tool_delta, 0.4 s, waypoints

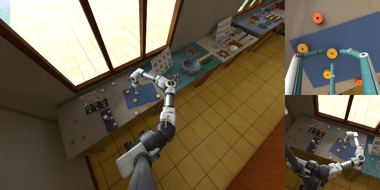R -76 1037 613, 0 100 0, 88 0 -48, 58, tips 0 -35 199, 31 18 199, -30 18 200. Base. Camera 1093, 0 88 48, 100 0 0

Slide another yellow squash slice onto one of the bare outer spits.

R500500531500500500490t500504500i496497501m504498501 B500500500
